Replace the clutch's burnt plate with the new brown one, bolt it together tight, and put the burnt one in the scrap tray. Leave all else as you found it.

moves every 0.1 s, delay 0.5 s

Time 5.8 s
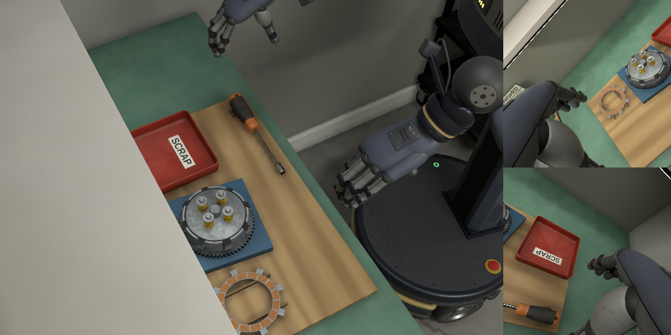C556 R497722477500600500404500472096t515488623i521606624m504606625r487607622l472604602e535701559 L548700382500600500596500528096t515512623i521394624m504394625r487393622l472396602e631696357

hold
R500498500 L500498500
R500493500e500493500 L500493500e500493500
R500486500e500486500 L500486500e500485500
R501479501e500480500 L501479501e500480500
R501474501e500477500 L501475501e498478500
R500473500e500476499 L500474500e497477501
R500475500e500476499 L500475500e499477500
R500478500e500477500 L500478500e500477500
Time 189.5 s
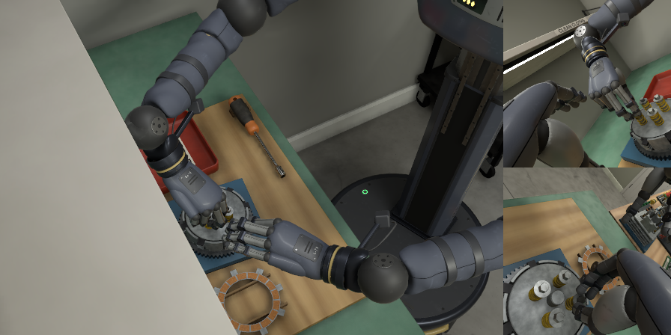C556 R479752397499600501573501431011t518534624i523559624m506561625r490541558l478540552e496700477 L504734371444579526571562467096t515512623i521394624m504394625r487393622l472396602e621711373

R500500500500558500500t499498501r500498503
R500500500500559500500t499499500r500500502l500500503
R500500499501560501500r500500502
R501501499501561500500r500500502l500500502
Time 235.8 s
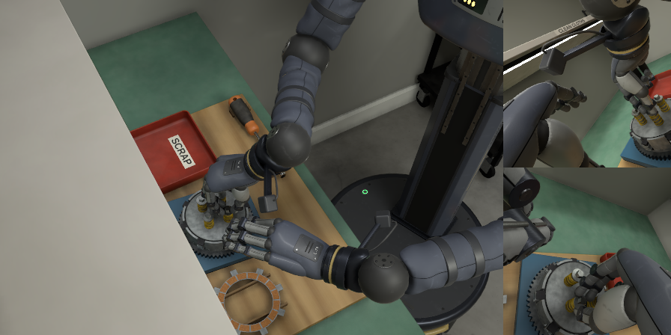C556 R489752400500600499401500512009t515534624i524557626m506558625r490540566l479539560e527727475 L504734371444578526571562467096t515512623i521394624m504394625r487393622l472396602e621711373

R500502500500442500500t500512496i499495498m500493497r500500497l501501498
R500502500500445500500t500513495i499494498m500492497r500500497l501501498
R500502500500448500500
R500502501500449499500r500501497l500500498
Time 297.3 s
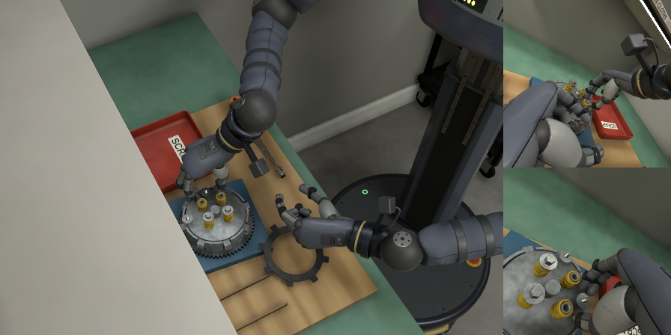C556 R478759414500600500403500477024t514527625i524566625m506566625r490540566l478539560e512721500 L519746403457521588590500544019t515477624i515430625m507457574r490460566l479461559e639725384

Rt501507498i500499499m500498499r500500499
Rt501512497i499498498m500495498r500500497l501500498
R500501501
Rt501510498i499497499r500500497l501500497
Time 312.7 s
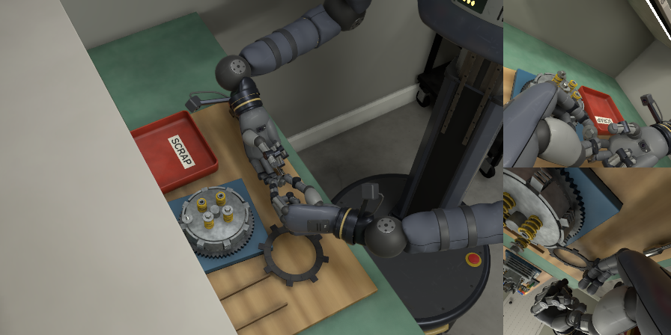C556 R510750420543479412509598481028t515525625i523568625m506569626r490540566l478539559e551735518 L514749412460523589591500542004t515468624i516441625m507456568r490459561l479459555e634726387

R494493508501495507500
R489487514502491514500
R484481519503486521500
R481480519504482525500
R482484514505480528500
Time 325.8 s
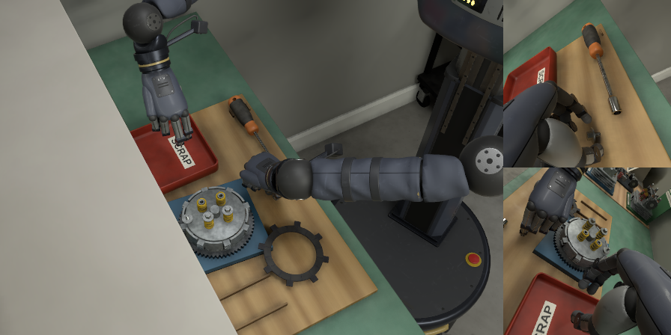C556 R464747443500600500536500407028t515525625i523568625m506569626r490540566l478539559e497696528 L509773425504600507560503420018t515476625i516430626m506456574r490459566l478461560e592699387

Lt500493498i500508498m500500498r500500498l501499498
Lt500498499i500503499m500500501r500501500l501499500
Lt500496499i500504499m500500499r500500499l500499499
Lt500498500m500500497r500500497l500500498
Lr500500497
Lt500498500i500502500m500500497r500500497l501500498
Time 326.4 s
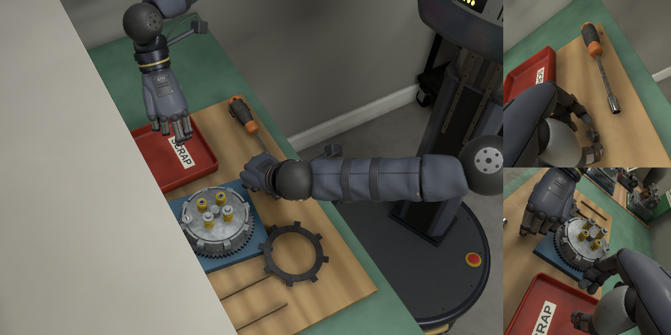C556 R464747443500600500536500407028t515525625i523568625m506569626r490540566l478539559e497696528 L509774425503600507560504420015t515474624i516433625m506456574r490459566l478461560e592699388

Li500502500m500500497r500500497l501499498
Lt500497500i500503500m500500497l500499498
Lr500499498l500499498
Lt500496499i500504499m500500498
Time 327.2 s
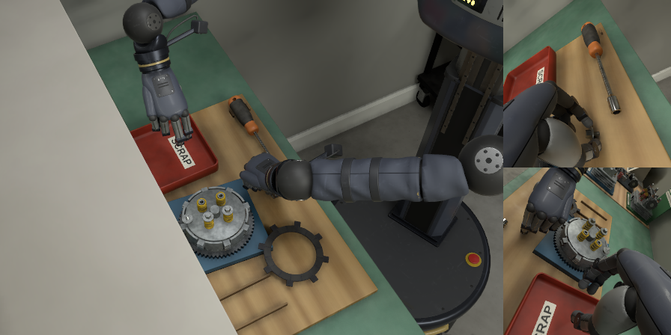C556 R464747443500600500536500407028t515525625i523568625m506569626r490540566l478539559e497696528 L509774425503600507560504420008t515470624i515437625m506456568r490460560l479460555e592699388

hold
hold
hold
L500497500
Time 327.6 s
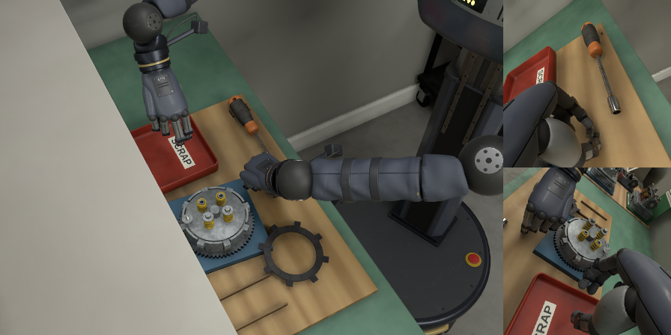C556 R464747443500600500536500407028t515525625i523568625m506569626r490540566l478539559e497696528 L509774425503600507560504420007t515469623i516438625m506456566r490459560l479459554e592699388

L500493500
L500489500i500503499
L501487500m500500501
L501486500
L501487499
L500492500
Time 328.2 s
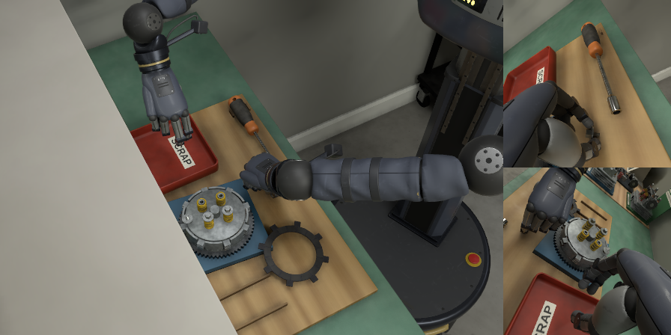C556 R464747443500600500536500407028t515525625i523568625m506569626r490540566l478539559e497696528 L509773425503600507560503420006t515468623i516439625m506456566r490459560l479459554e592699387

hold
hold
L500500500
hold
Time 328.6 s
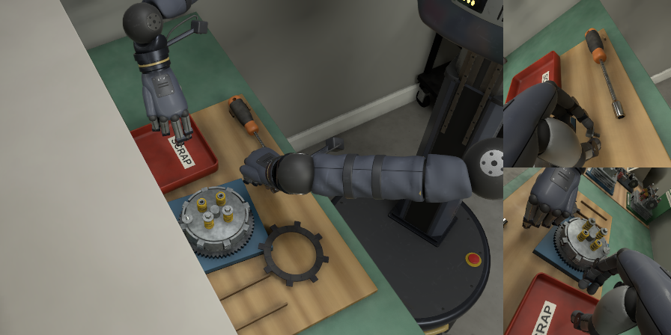C556 R464747443500600500536500407028t515525625i523568625m506569626r490540566l478539559e497696528 L509768425503600507560503420006t515468623i516439625m506456567r490459560l479459554e593697384

hold
L501501500501494500500
L501503500501488500500
L502505499500484500500t501497500e511506491
L502505499499483500500e513509493
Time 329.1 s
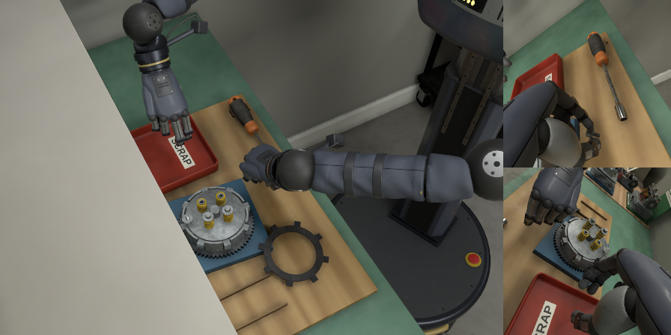C556 R464747443500600500536500407028t515525625i523568625m506569626r490540566l478539559e497696528 L509766425503600507560503420006t515468623i516439625m506456567r490459560l479459554e593696383

L502505499500482500500e513510494
L501505499500482500500e511507495
L501505500500482500500e510509497
L501505500500483500500t500497499e511513501
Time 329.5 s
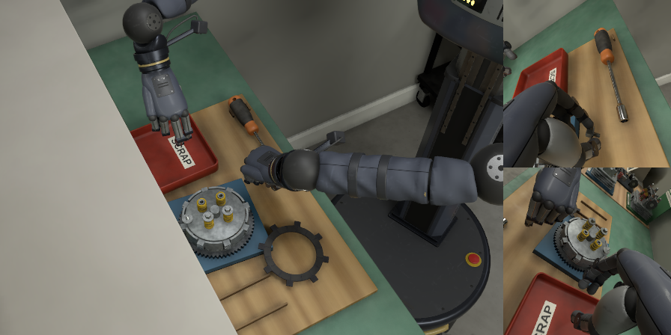C556 R464747443500600500536500407028t515525625i523568625m506569626r490540566l478539559e497696528 L509767425503600508568504427006t515468623i516439625m506456567r490459560l479459554e595697382

L501505499500483500500
L501504499500485501500t500496499i500504499
L501504500500491501500
L501505500
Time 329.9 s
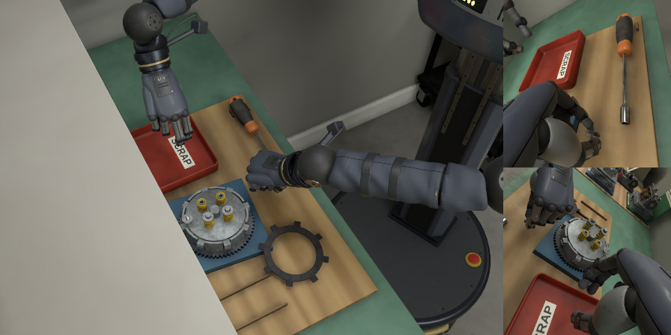C556 R464747443500600500536500407028t515525625i523568625m506569626r490540566l478539559e497696528 L510769424501600508585503447005t515468624i516439625m506456567r490459560l479459554e600700379

L500506500t501498500i501503500
L500505500
L500503500m500500501
Lt500497499i500504499r500500501l500501501
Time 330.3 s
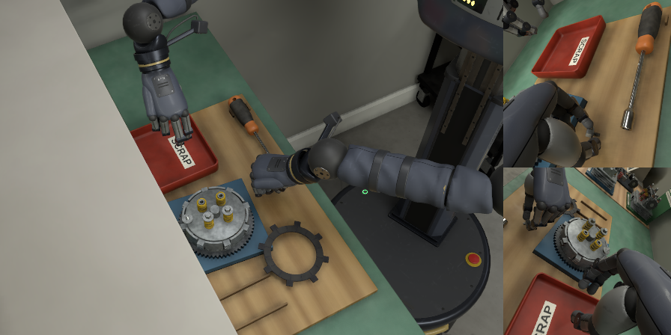C556 R464747443500600500536500407028t515525625i523568625m506569626r490540566l478539559e497696528 L510771424498600508594504467005t515468624i516439625m506456567r490459560l479459554e604705380

hold
Lt500497499i500504499
hold
hold
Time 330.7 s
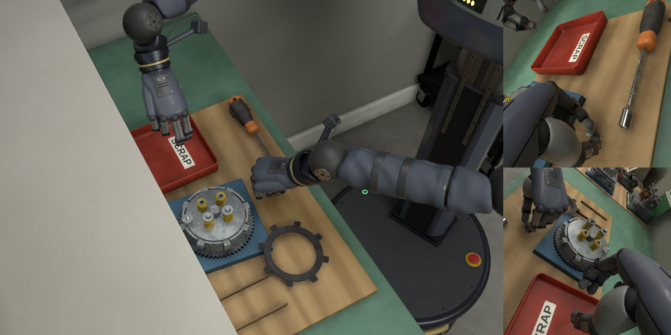C556 R464747443500600500536500407028t515525625i523568625m506569626r490540566l478539559e497696528 L510773424498600508595504468005t516468624i516439625m506456567r490459560l479459554e604707380

hold
Lt500498500i500503499
Lt500499500i500501500
Lt500501500i500499500
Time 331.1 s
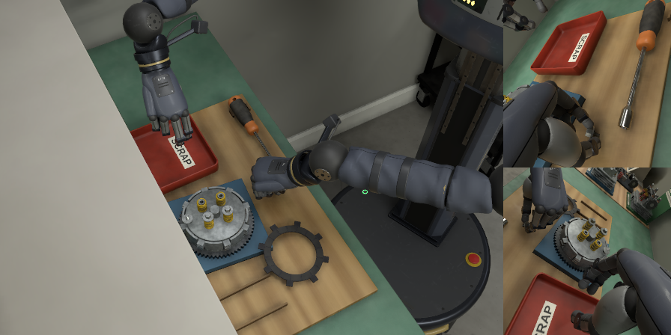C556 R464747443500600500536500407028t515525625i523568625m506569626r490540566l478539559e497696528 L510773424498600508595504468005t515467624i516439625m506456567r490459560l478460555e604707381

Lt500502500i500498500
hold
hold
Lt500502500i499497500
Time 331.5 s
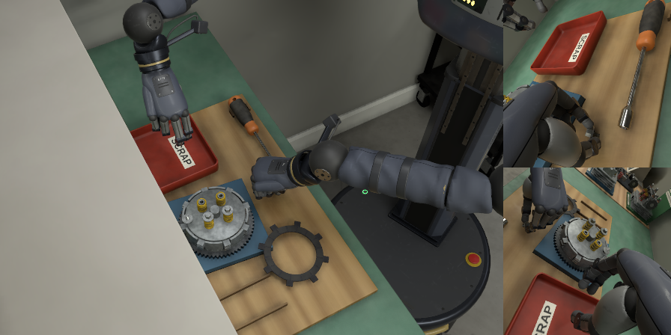C556 R464747443500600500536500407028t515525625i523568625m506569626r490540566l478539559e497696528 L510773424498600508595504468005t515467624i516439625m507456567r490459560l478460555e604707381

L500500500
Li500497500m500500501r500500501l500500501
Lt500502500i500498500m500501503r500500502l500500502
Lt500504500i500496500m500500505r500501503l501501503
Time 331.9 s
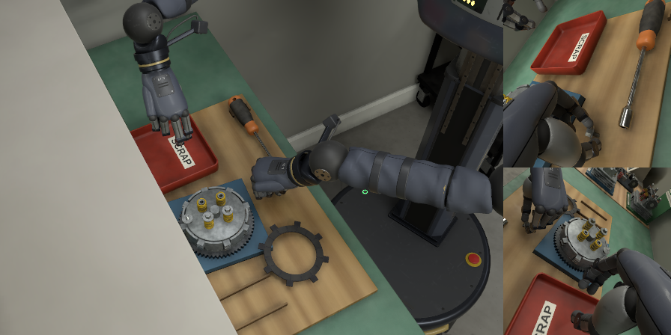C556 R464747443500600500536500407028t515525625i523568625m506569626r490540566l478539559e497696528 L510774424498600508595504468008t515469624i516437625m506456568r490459560l478460555e604707381

Lm500500505r500501503
Li500498500m500500502l500500502
Lm500500502r500500502
Lt500503500i500498500l500500501
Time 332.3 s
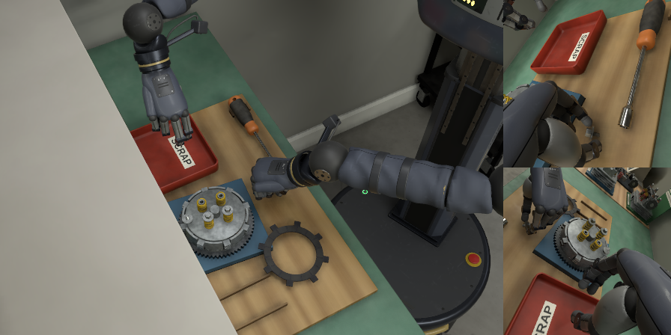C556 R464747443500600500536500407028t515525625i523568625m506569626r490540566l478539559e497696528 L510774424498600508595504468011t515471624i515434625m507456568r490459561l478460555e604707381

hold
hold
hold
hold
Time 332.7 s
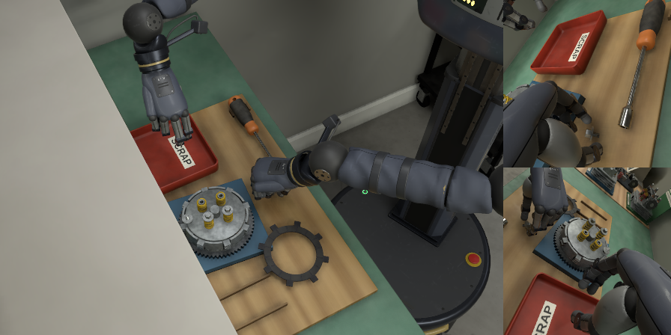C556 R464747443500600500536500407028t515525625i523568625m506569626r490540566l478539559e497696528 L510774424498600508595504468016t515474624i515431625m507457573r491460564l479461558e604707381

L500500500499506500500t500498500i500503500
L499499499498512501500t500494499i500506499m500500497r500500498l500500498
L499499499498516501500t500498500i500502500m499500500r500500501l501500500
L499499499498518501500t500495499i500505499m500500498r500500499l500500499
L499499499498519501500t500502501i499498501m500500502r499500502l500500501
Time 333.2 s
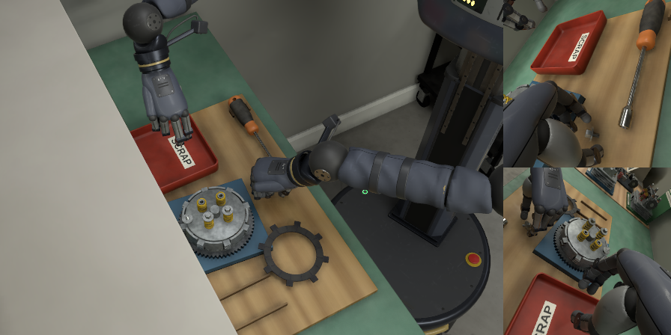C556 R464747443500600500536500407028t515525625i523568625m506569626r490540566l478539559e497696528 L510774424498600508595504468019t515477624i515429625m507457574r491460565l479461559e604707381

L499499499498518502500l500500501
L499498500498517502500i500497500r500500501
L499499499499515501500
L500500499499509501500
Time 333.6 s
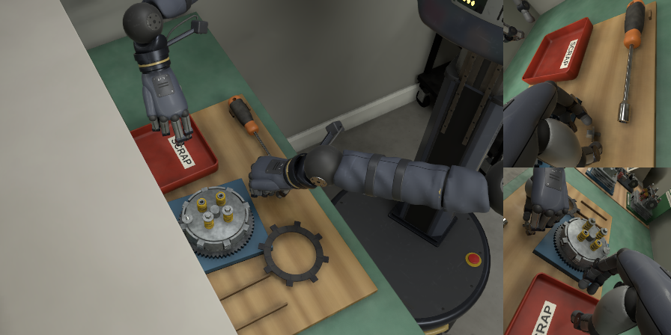C556 R464747443500600500536500407028t515525625i523568625m506569626r490540566l478539559e497696528 L510773424498600506587504452014t515474624i515433625m506457573r491460565l479461559e602704380

hold
L501500500500501500500
hold
hold
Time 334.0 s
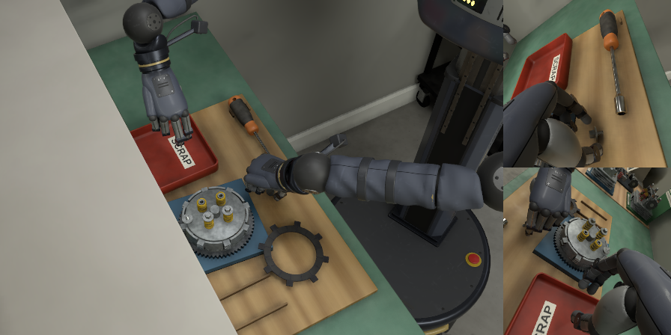C556 R464747443500600500536500407028t515525625i523568625m506569626r490540566l478539559e497696528 L509773424497600504572504431016t515475624i515431625m506457574r490460566l479461559e599703382

hold
hold
hold
L500501499
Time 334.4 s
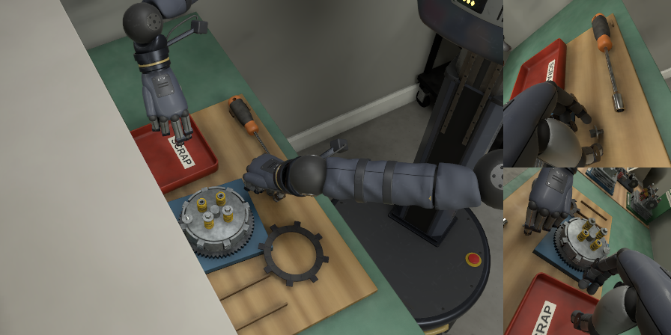C556 R464747443500600500536500407028t515525625i523568625m506569626r490540566l478539559e497696528 L509773423497600503568504427016t515475624i515431625m506457575r490460566l479461559e598703383

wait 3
L500499500500504500500t501497500
L499499500500507500500t500494499i500504499m500500498r500500498l500500499
L499500500500506500500t500498500i500499500m500499500r499500500l501500500
L500500500t500496499i500503500m500500499r500500499l500500499
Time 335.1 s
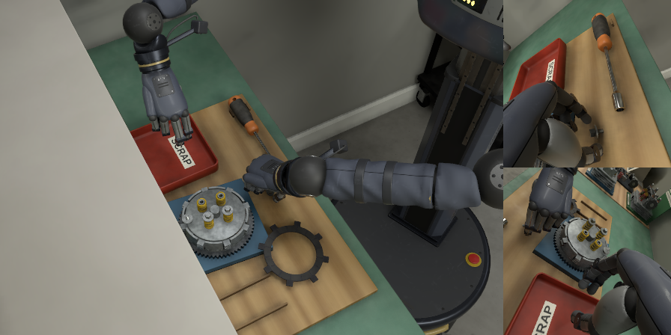C556 R464747443500600500536500407028t515525625i523568625m506569626r490540566l478539559e497696528 L509773423497600504568504427016t515475624i515431625m506457575r490460566l479461559e598703384

Lt500500501i500500501m500500501r500500501l500500501
Lt500499500i500501500
Lt500495499i500504499m500500498r500499498l500499498
Lt500501500i500502500m499500500r500500501l501500500
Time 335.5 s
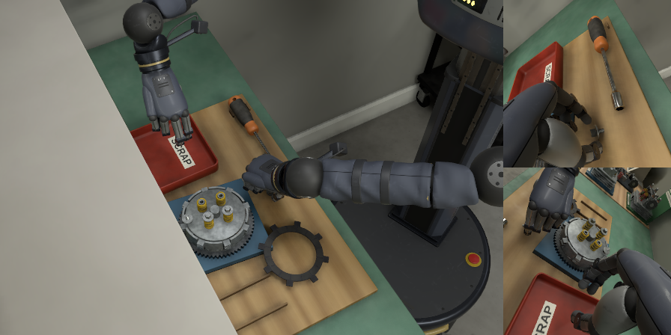C556 R464747443500600500536500407028t515525625i523568625m506569626r490540566l478539559e497696528 L509773423497600504564505423012t515472624i515433625m506457574r490460565l479461559e597703385

Lm500500501r500500501
Ll500500501
hold
hold
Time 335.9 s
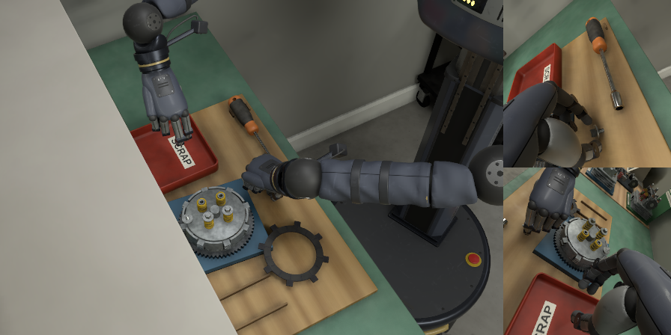C556 R464747443500600500536500407028t515525625i523568625m506569626r490540566l478539559e497696528 L509773423498600504563504422011t515470624i516433625m507457574r490460566l479461560e596703385

Lt500497499i500502499
Lt501492498i501506498m500500497r500500497l501500498
Lt500499500i499500500m499500500r500500499l501500500
Lt500497500i500502500m500500499r500500499l500500499
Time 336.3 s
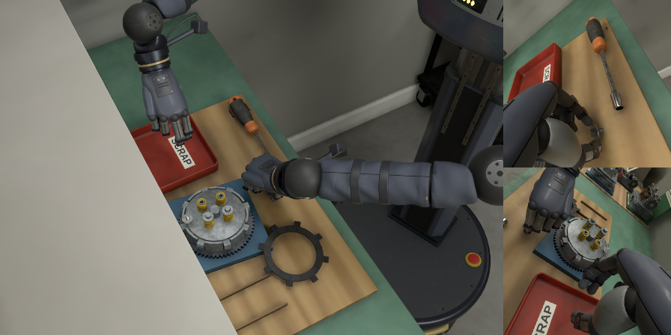C556 R464747443500600500536500407028t515525625i523568625m506569626r490540566l478539559e497696528 L509773423498600504563504422011t515472624i516435625m507457574r490460566l478461559e596703385

Lt500497499i500503499m500500497r500500497l500500498
Lt500495499
Lt500502501i500499501m500500502r500500502l500500502
Lt500501501m500500503r500500503
Lt500499500i500499500m500500501r500499501l500500501
Lt500497499i500503499m500500497r500500498l500500498
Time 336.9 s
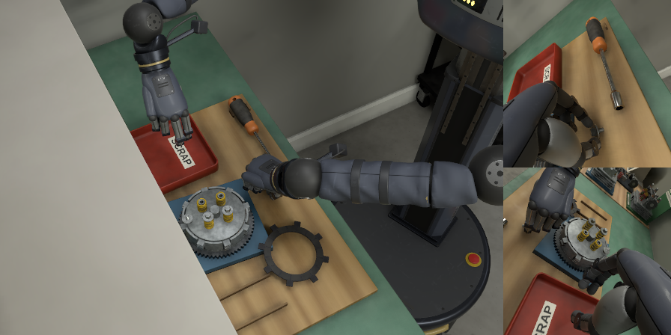C556 R464747443500600500536500407028t515525625i523568625m506569626r490540566l478539559e497696528 L509773423498600504563504422006t515468624i515437625m506457573r490460565l479461558e596703385

Lr500500497
Lt500501501i500501501m500500502r500500502l500500501
Lt500502501i500497501
Lt500498500i500501500m500500501r500500501l501500501
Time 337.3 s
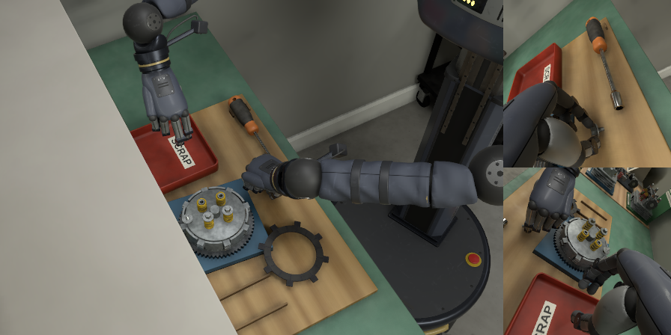C556 R464747443500600500536500407028t515525625i523568625m506569626r490540566l478539559e497696528 L509773423498600504563504422005t515467624i516438625m507457573r490460565l479461559e596703385

Lt500496499i500502499m500500498r500500497l501500498
Li500503499m500500497
Lm500500497r500500497l500500498
Lr500499498l500499498
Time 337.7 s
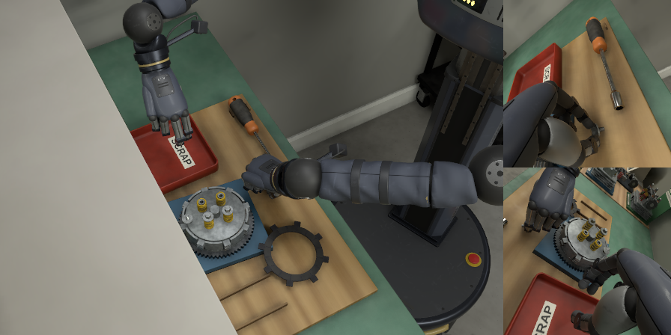C556 R464747443500600500536500407028t515525625i523568625m506569626r490540566l478539559e497696528 L509773423498600504563504422002t515465624i516440625m507457571r490460563l478461557e596703385

Lm500500498
hold
hold
hold
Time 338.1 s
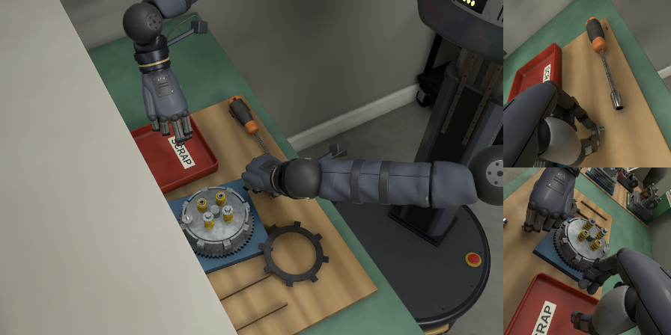C556 R464747443500600500536500407028t515525625i523568625m506569626r490540566l478539559e497696528 L509773423498600504563504422001t515464624i516440625m507457571r490460563l479461557e596703385

L501497500
L501493500
L501490500
L501488500
L502486500e501492490
L502485500m500500499r499500499e502491489
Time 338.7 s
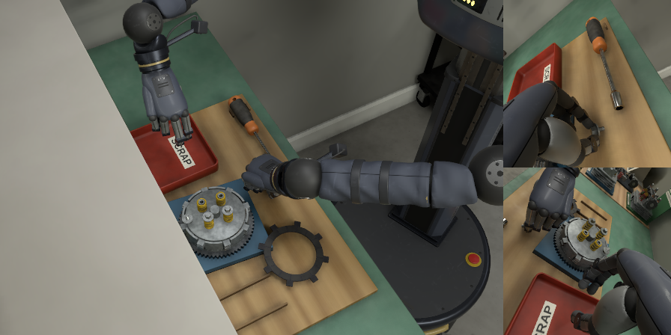C556 R464747443500600500536500407028t515525625i523568625m506569626r490540566l478539559e497696528 L509773423498600504563504422001t515464624i516440625m507457569r491459561l479460555e596703385

L502486501i500502500e502493492
L502488501l500500499e502495494
L502493500t500497499e501497496
Li500503499e501499498
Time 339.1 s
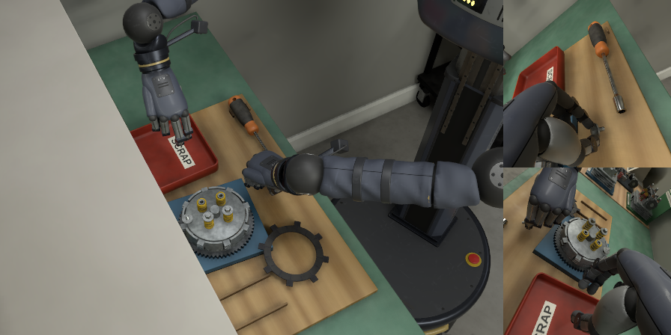C556 R464747443500600500536500407028t515525625i523568625m506569626r490540566l478539559e497696528 L509769423497600504563504422001t515464624i516440625m507457569r491459561l479460555e597701383

Lm500499499r500499499
Li501504499
L500499500t500497499
L499493500499500502500
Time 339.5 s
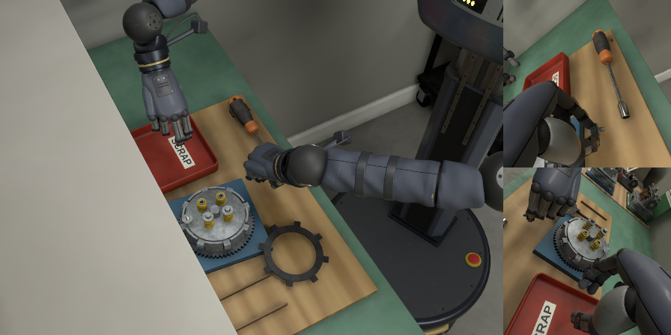C556 R464747443500600500536500407028t515525625i523568625m506569626r490540566l478539559e497696528 L510764424497600504563505422001t515464624i516440625m507457568r490459560l479460555e598698379

L498485499497499504500m500500499r500500499l500500499
L497477498494499507500
L496472498493499508500
L495470498492499508500
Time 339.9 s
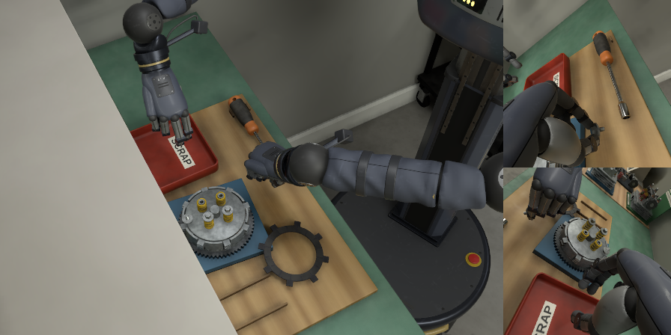C556 R464747443500600500536500407028t515525625i523568625m506569626r490540566l478539559e497696528 L510763423498600504563504422000t515463623i516440625m507456567r490458560l478460554e598698379

L493471497492498509500e498480489
L489476495491498510500
L484482492490498511500
L479490490489498512500
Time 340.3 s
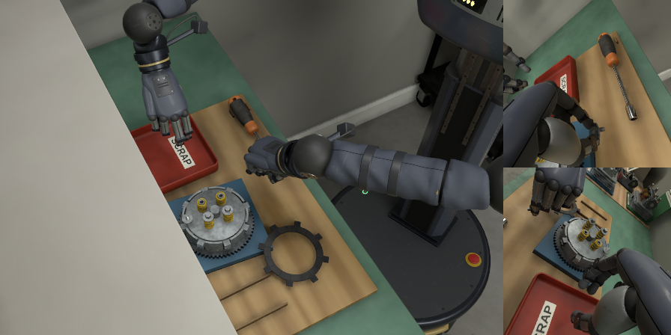C556 R464747443500600500536500407028t515525625i523568625m506569626r490540566l478539559e497696528 L509757423492600499563504423000t515463623i516440625m507456566r490458559l478460554e599695375

L476496488489498513500
L475501487489498512500i500504499e496512511
L474502487489498512500t500496499e497517514
L474502487488498513500i500505498m500500499r500499499l501499499
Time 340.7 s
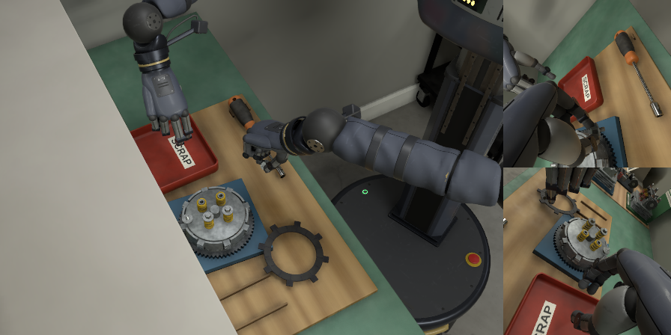C556 R464747443500600500536500407028t515525625i523568625m506569626r490540566l478539559e497696528 L505745421479597487564503424000t515463623i516440625m507456566r490458559l478460553e598687371

L475502487488498513500
L475502487489498512500t500496499
L475503487490498512500
L481506490491498510500m500500499
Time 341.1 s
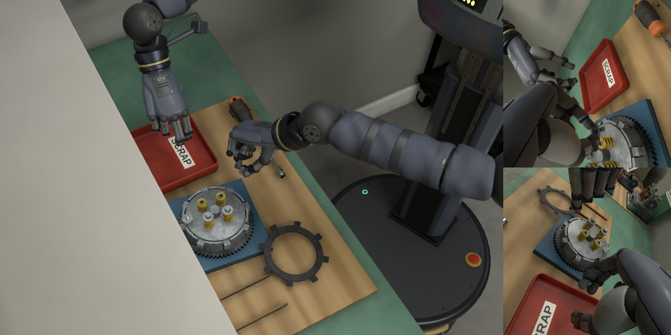C556 R464747443500600500536500407028t515525625i523568625m506569626r490540566l478539559e497696528 L495743415463588471566503425000t515463623i516440625m507456566r490458559l478460553e596688373

L488509494494499506500
L494510497497499503500t500497499i500503499
L498510499t500498500i500501500m499500501l500501501
L500507500500500501500m499500502r500501501
